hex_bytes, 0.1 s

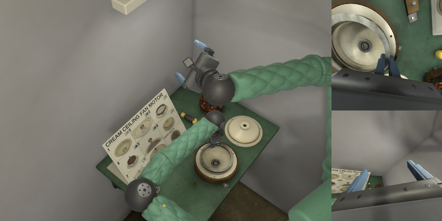R 39 775 782, -36 31 88, 52 -72 46, 110. L 165 1456 877, 0 100 0, -23 0 97, 11. Camera 2392, -4 80 60, 100 4 0

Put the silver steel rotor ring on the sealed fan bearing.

8008008008008008000008037F4833800800800FF3
